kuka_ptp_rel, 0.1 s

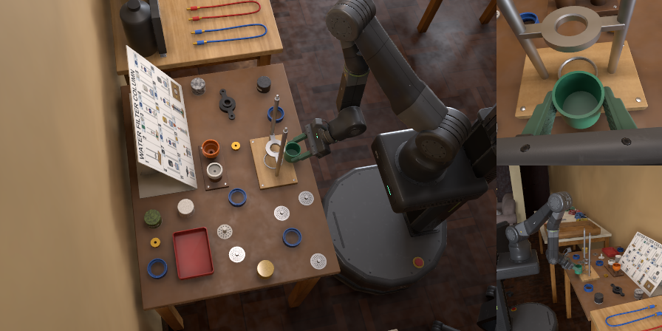R joints 48 65 120 135 55 -4, 434 -149 59, 79 0 -61, 0 -100 0, 52. Torso joints 458. Base. Camera 768 539 1499, -11 -42 -90, -98 19 3

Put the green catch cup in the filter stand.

PTP_REL {A1 -0.60, A2 -0.21, A3 -0.40, A4 0.27, A5 -0.41, A6 0.58}
GRIP(41.9)
